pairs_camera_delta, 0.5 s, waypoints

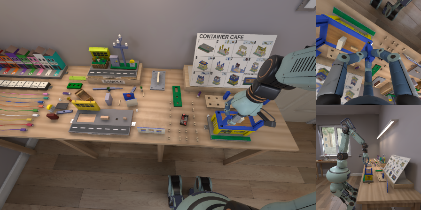R 302 51 553, -4 53 85, -100 -6 0, 13, tips 0 -11 145, 14 7 147, -14 8 146. Base. Camera 1448, 0 -54 -84

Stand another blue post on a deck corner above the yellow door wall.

position x=+0 y=+5 z=+8 rotation rx=+0.0 ry=-0.4 rz=+0.3 grip=-13 thumb thumb_x=+0 thumb_y=+3 thumb_z=-2 index index_x=-16 index_y=-3 index_z=-7 middle middle_x=+15 middle_y=-3 middle_z=-7 | base forward=+0 left=+0 turn_left=+0.0
